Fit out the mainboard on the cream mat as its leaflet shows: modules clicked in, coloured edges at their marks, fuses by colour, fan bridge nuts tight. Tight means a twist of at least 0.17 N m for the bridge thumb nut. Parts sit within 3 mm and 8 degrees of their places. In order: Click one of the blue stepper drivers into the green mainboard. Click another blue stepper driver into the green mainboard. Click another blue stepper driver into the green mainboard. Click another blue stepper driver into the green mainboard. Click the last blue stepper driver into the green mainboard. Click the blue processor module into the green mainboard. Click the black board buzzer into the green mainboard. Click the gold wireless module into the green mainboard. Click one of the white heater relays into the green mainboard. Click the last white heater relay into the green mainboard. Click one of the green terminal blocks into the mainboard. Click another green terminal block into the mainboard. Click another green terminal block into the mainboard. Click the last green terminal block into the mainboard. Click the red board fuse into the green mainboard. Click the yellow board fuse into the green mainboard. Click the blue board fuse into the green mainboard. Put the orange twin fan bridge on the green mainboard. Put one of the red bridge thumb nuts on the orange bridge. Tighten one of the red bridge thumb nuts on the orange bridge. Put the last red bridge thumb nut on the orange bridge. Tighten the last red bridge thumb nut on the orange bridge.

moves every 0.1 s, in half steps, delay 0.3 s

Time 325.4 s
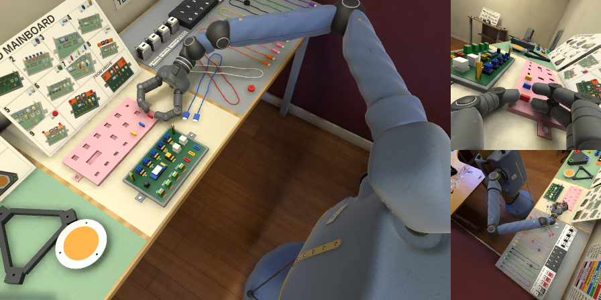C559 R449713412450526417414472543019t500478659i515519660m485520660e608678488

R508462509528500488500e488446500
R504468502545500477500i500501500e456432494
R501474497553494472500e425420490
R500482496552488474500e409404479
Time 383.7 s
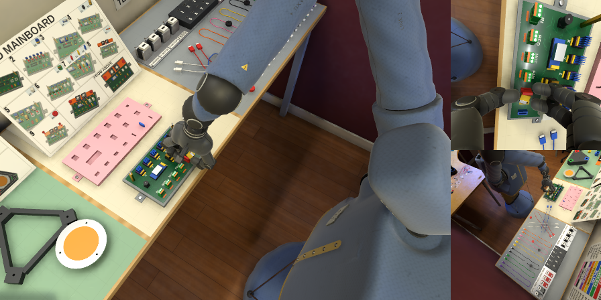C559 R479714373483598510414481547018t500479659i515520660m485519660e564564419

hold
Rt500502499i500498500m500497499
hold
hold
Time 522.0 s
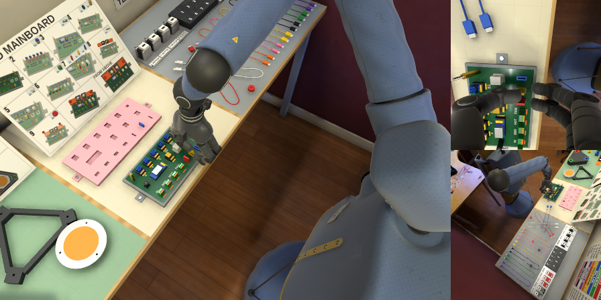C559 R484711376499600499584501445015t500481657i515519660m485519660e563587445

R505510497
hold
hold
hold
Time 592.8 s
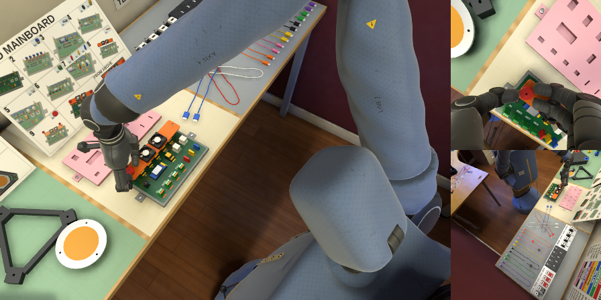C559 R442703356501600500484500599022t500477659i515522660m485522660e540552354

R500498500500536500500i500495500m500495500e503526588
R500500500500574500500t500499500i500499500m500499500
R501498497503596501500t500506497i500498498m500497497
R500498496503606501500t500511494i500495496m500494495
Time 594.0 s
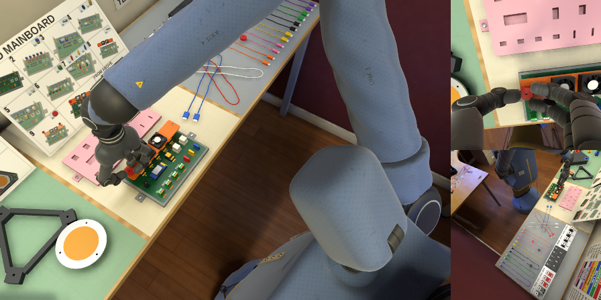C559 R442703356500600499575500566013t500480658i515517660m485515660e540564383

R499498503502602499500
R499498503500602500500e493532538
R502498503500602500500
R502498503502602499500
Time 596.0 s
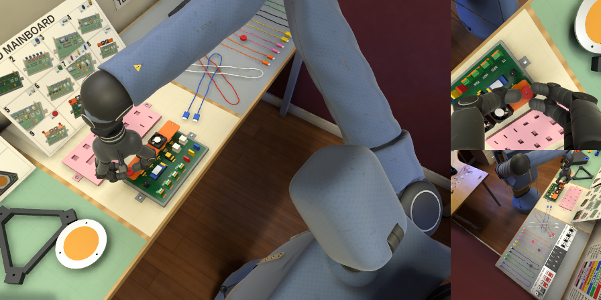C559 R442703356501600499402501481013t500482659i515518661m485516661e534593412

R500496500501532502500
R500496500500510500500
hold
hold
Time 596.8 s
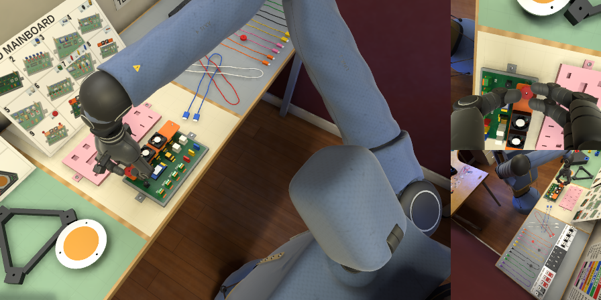C559 R442703356501600499409501542013t500481659i515517661m485516661e534593412

R501498497500500500500
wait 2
Rt500511494i500486491
Rt500510494i500488492m500488493
R499498498500480500500t500505498i500494497m500495497
R499498498500454500500t500499500i500501500m500501500
R499498498500430500500t500498500i500502500m500502500e504482488
R500498500500414500500t500497500i500504500m500504500
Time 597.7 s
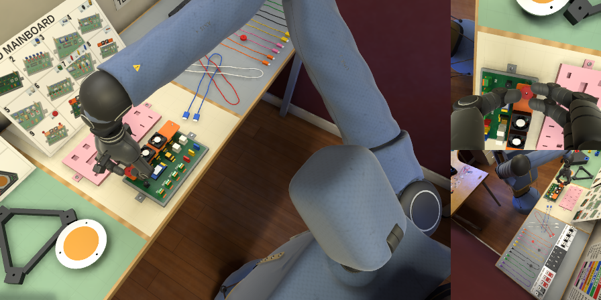C559 R442703356501600499409502541013t500481659i515517661m485516661e534593412

R500498500500404500500t500496500i500505500m500505500e507474481
R499498498500400500500m500505500
R499498498500398500500i500501499e507472477
R499498498499398498500m500501499
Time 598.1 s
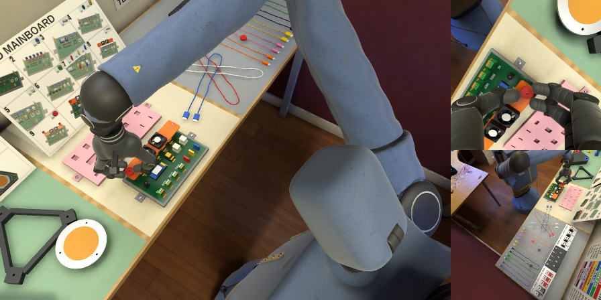C559 R442703356501600499401501489018t500479659i515520661m485518661e534590410

R499498498499398498500e507470474
R499498498498398501500
R499498498498398501500e509470473
R499498498500398500500
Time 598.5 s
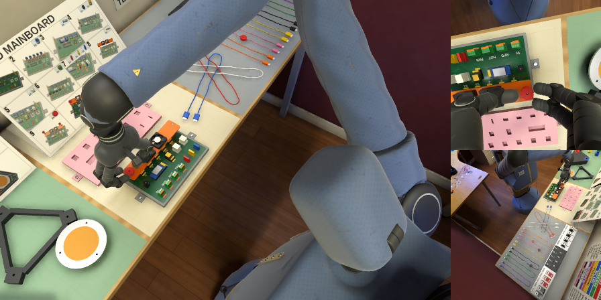C559 R442703356502600499435501424023t500476659i515522660m485522660e536583405

R499498498500398500500
R498498497500398500500e504474469
R499498498499398498500
R498498497499398498500e504470462
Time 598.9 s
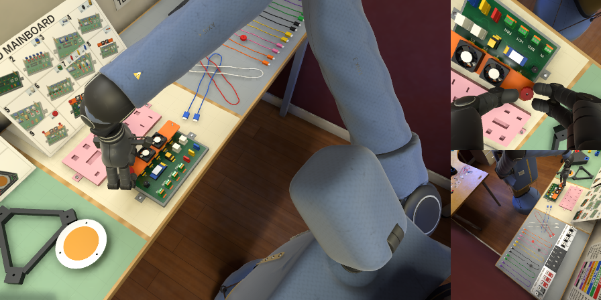C559 R442703357501600500505500400023t500476659i515522660m485521660e538577398

R498498497498398501500
R501498497498398501500e506472464
R501498497500398500500
R500498496500398500500
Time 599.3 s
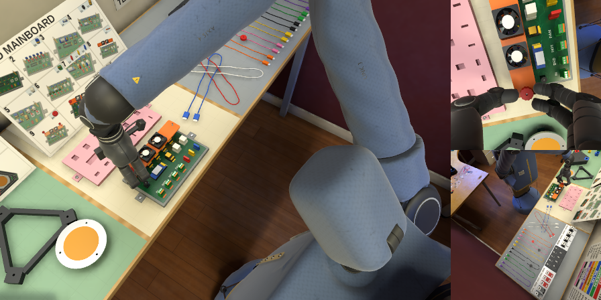C559 R442703357502600500572499430023t500476659i515522660m485521660e539570391

R500498496497396499500e502476458
R501500497497394499500
R501498497498392501500
R501498497498392501500e502476454
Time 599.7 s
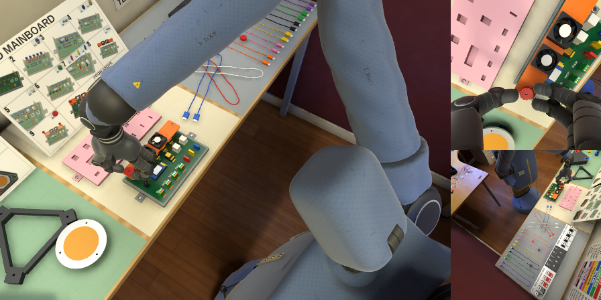C559 R442703356501600500600499499023t500476659i515522660m485521660e540564383

R501498497500394500500
R500498496500394500500
R501498497498394501500e498482452
R502498499497394499500
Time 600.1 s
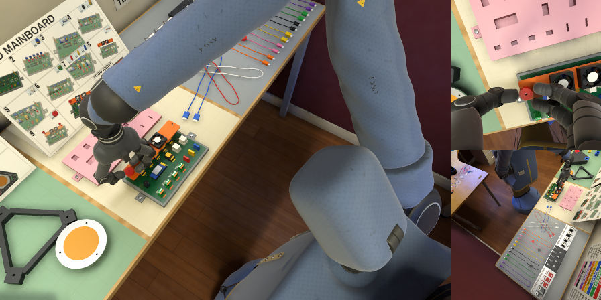C559 R442703356501600499571500571023t500476659i515522660m485521660e540559372

R503498498497392499500
R502498499498392501500e496486448
R502498499498404501500t500506500i500495500m500495500e497492464
R502498499500426500500e499504506
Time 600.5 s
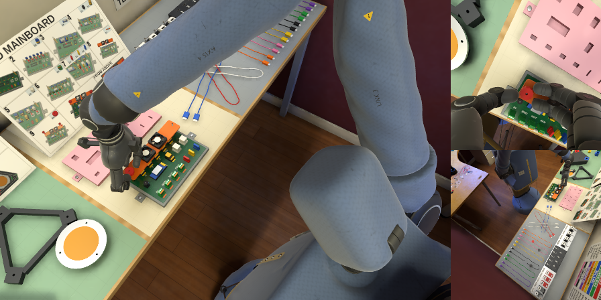C559 R442703356502600499500501600023t500476659i515522660m485521660e540554361

R500500500i500495500m500495500e501516551
R499498498500512500500t500499500i500498500m500495500e501526582
R499498498500556500500m500499500e500532587
R499498498502586499500t500502498i500497498m500498499
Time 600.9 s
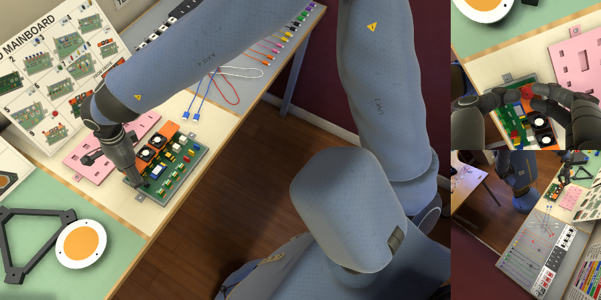C559 R442703356501600500441501581014t500481659i515518660m485517660e540552354

R498498497503602501500t500504498
R498498497503608501500t500505498i500496498m500497498
R499498498502608499500
R499498498502606499500i500496498m500495497
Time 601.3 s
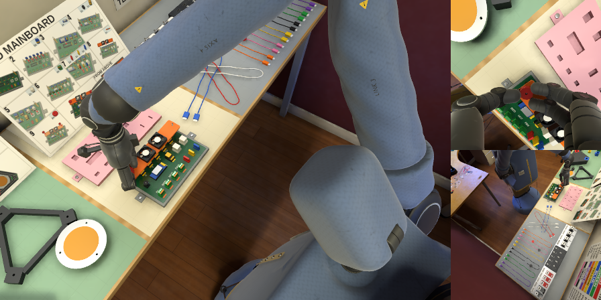C559 R442703356501600499482501598014t500480658i515517660m485516660e541558370

R499498498503606501500t500505498i500495498e492528543
R499498498503604501500t500506497m500494497
R499498498502602499500e491528539
R500498500500602500500
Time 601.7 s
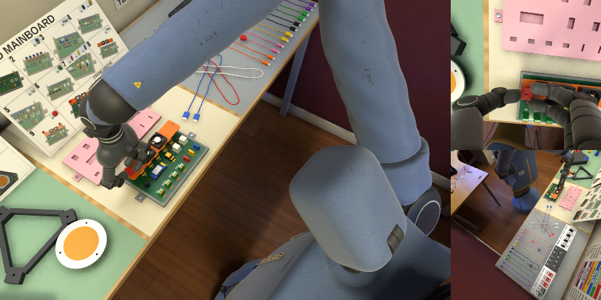C559 R442703356501600499558500582013t500481658i515517660m485516660e540564381

R500498500502602499500t500507497i500494497m500493497
R500498500502602499500e491530534
R498498501503602501500t500509496i500493497m500492496
R500498500503602501500
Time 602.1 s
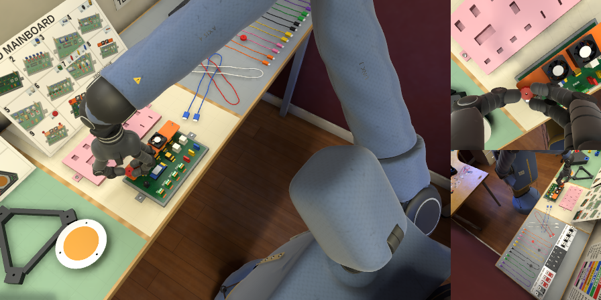C559 R442703356501600499598499520013t500480658i515516661m485516660e539569390

R500498500500602500500e492534533
R500498500500602500500t500510495i500492496m500491495
R500498500502602499500
R500498500502602499500t500510494i500491495m500490494e490532530
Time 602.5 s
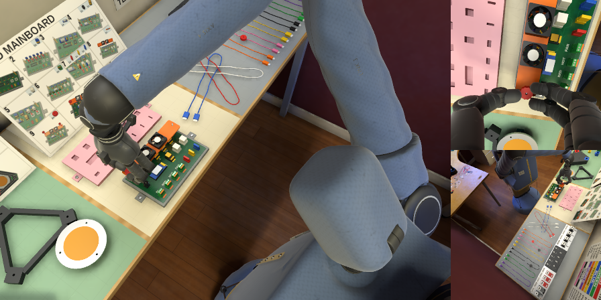C559 R442703356501600500585499447013t500481659i515516661m485516661e538576398

R502498499501594502500e496516517
R502498499501588502500t500511493i500490494m500489493e499510510
R502498499502590499500
R502498499500596500500e492528521
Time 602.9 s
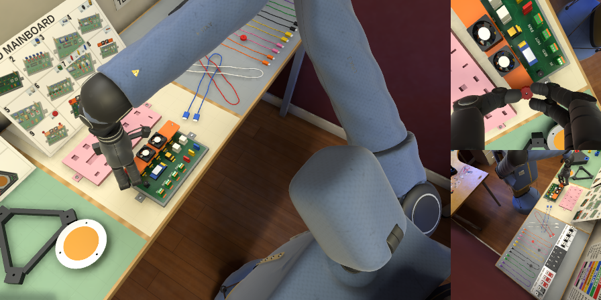C559 R442703356501600499527499404013t500481659i515517661m485517661e536583404

R502498499501602502500t500512493i500489494m500488493
R502498499501602502500
R502498499502602499500e489530521
R499498498502600499500
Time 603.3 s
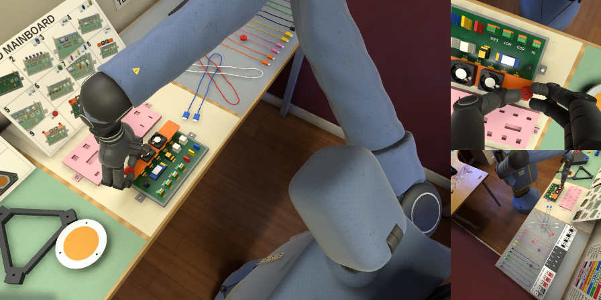C559 R442703356501600499460500408013t500481659i515517661m485517661e535586407

R499498498502598499500e492526517
R499498498501598502500
R499498498501598502500
R499498498500586500500e499504503
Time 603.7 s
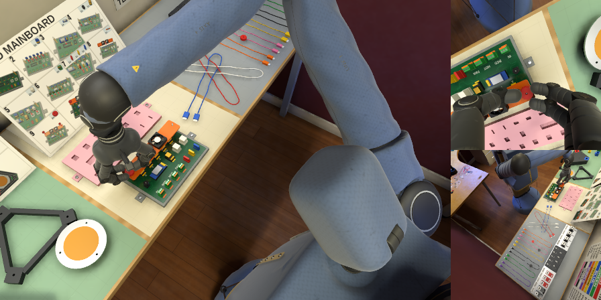C559 R442703356501600499408501460013t500481659i515517661m485517661e533592412

R499498498500570500500e507470481
R499498498503546501500e510466478
hold
R500498500500504500500
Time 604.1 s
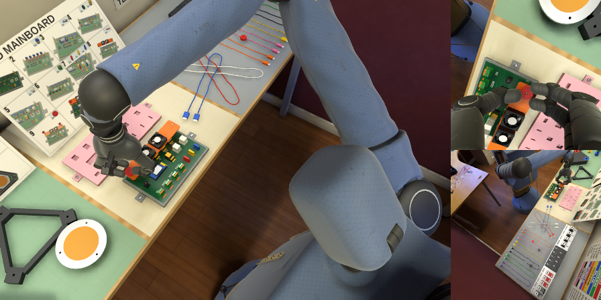C559 R442703356501600499403502525013t500481659i515517661m485516661e532596414

hold
R499498498500500500500
hold
hold
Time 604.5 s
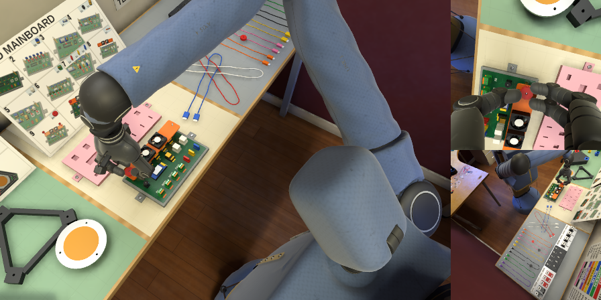C559 R442703356501600499408501539013t500481659i515517661m485516661e534592411

hold
hold
R501498497500500500500
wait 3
R499498498500474500500t500508495i500493496m500491495
R500500500500448500500t500502499i500498499m500498499
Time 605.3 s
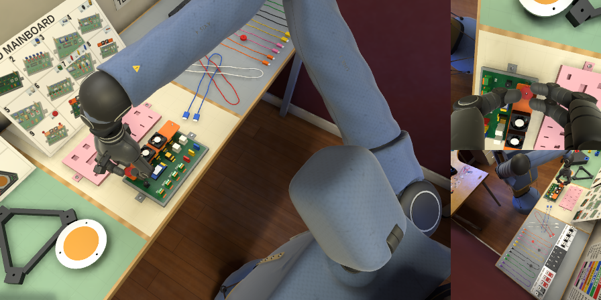C559 R442703356501600499408502540013t500481659i515517661m485517661e534593412

R500500500500424500500t500499500i500501500m500501500e507480489
R500500500500406500500t500497500i500503500m500503500
R500500500500398500500t500496500i500504500m500505500e509472480
R499498498500396500500t500496500i500504500m500505500
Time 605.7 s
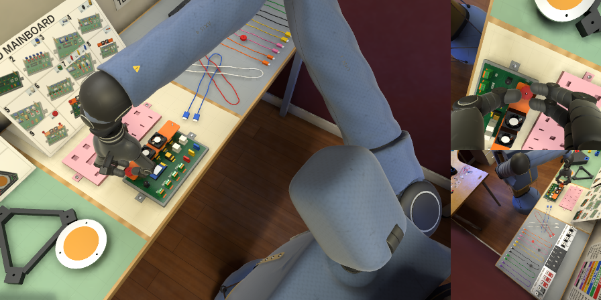C559 R442703356501600499401501517013t500481659i515517661m485516661e534592411

R501498497500396500500e508470476
R500498496497398499500t500499500
R499498498497398499500e507472474
R497498499500398500500i500500499
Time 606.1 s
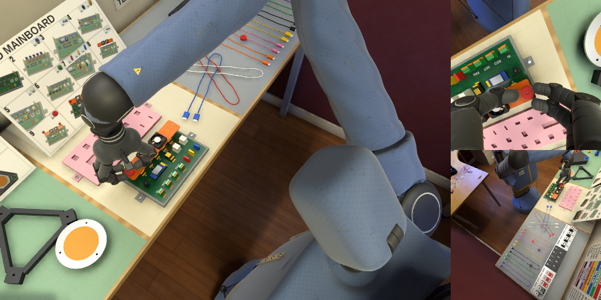C559 R442703357501600499416501446022t500477659i515521661m485521661e536586407

R499498498500398500500e507470470
R499498498498398501500t500501500
R499498498498398501500e507472470
R499498498500400500500
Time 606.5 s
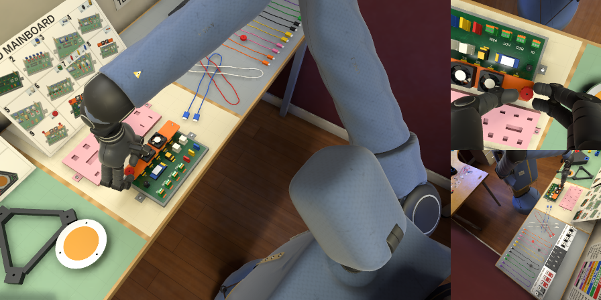C559 R442703356501600499476500403023t500476659i515522660m485522661e537579401

R498498497500400500500e503470463
R498498497498398501500
R499498498498398501500e504472465
R501498497500398500500
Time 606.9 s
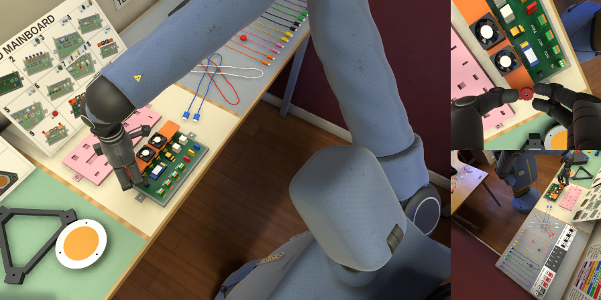C559 R442703356501600499548499412022t500477659i515521660m485522661e539573394

R500498496500396500500
R500500496498394501500e502476458
R501498497498394501500
R501498497498394501500
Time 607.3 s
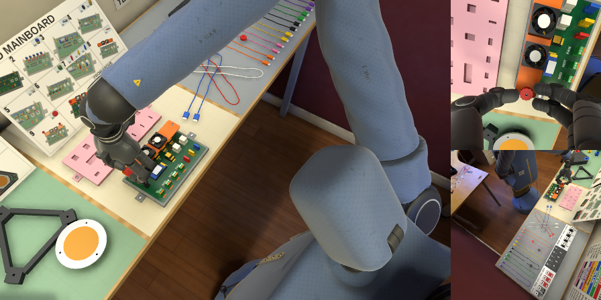C559 R442703356501600499595498469022t500477659i515521660m485522661e540566385

R501498497498394501500e499478453
R501498497498394501500
R502498496500394500500
R501500497500394500500e497482450
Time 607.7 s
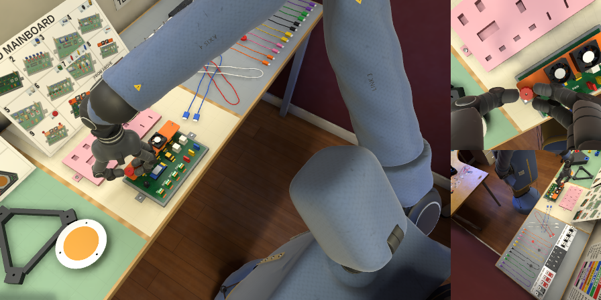C559 R442703356501600499589499545022t500477659i515521660m485522661e540561376

R501498497498394501500
R501498497498392501500e498484447
R502498499498394501500
R502498499498398501500t500504500i500496500m500495500
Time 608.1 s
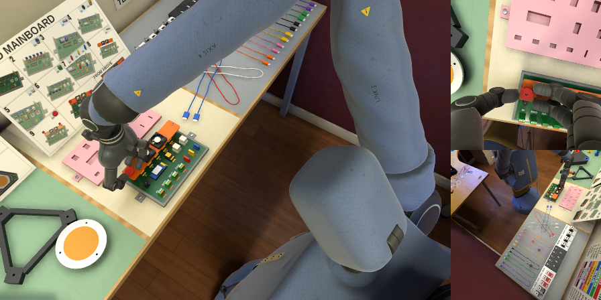C559 R442703356501600499531500595022t500477659i515521660m485522661e540556365

R502498499500414500500t500505500i500495500m500494500e496498486
R502498499500436500500i500495500e497506518
R500498500500466500500t500499499i500495500m500494499
R500498500500488500500i500500499m500494500
